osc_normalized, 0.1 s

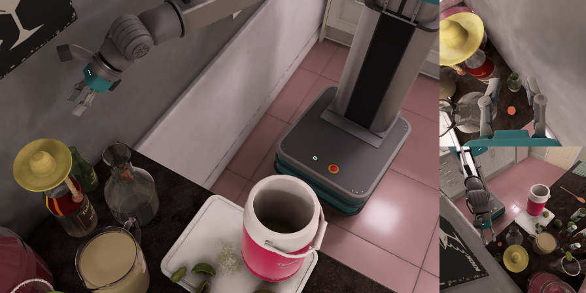R 1050 -331 308, 69 -34 -63, -44 -90 1, 33. Camera 1318 287 980, -45 -37 -82, -62 79 -1

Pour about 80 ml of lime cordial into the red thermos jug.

[0.001, 0.000, -0.060, 0.000, 0.000, 0.000, 0.06]
